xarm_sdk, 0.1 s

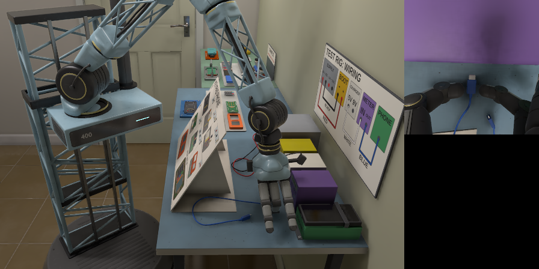R 676 295 11, 18 0 -98, 80 -58 15, 24, tips 0 -25 158, 30 124 158, 0 23 160, -30 125 157. Base. Camera 1170 -339 683, -70 53 -49, 60 80 1
arm.set_servo_cartesian([676.4, 294.7, 11.0, 171.6, -6.4, 54.8])
arm.set_gripper_position(136)
arm.move_thumb(0.0, -24.8, 158.2)
arm.move_index(30.3, 123.6, 158.1)
arm.move_middle(0.0, 22.9, 160.5)
arm.move_ring(-30.3, 124.5, 157.2)
base.move(0.0, 0.0, 0.0)

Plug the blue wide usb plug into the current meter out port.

arm.set_servo_cartesian([673.2, 284.5, 30.1, 173.0, -5.4, 58.2])
arm.set_gripper_position(110)
arm.move_thumb(0.0, -21.3, 158.3)
arm.move_index(30.3, 125.0, 157.4)
arm.move_middle(0.0, 18.9, 160.5)
arm.move_ring(-30.3, 124.4, 157.4)
